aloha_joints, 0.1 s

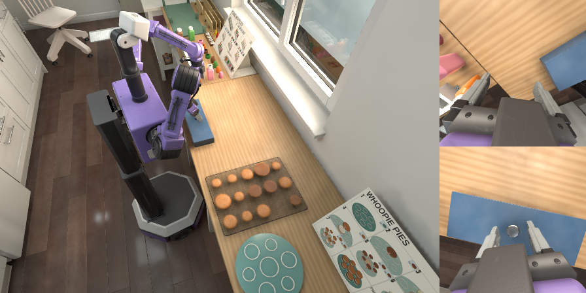R joints 155 -5 60 130 -57 -42 111, 311 42 922, 34 8 -94, 23 -97 0, 60. L joints 153 51 25 120 -39 -81 11, 430 271 957, 0 0 -100, -81 -59 0, 94. Torso joints 703. Base. Camera -15 -883 1928, 28 53 -80, 89 -46 0
[2.678, 0.890, 0.445, 2.098, -0.682, -1.408, 0.196, 1.00, 2.699, -0.093, 1.043, 2.268, -0.996, -0.725, 1.941, 0.64, 0.703, 0.000, 0.000, 0.000]

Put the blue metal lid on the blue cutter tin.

[2.679, 0.889, 0.446, 2.098, -0.680, -1.409, 0.197, 1.00, 2.720, 0.039, 1.084, 2.273, -0.866, -0.848, 1.842, 0.64, 0.702, 0.000, 0.000, 0.000]
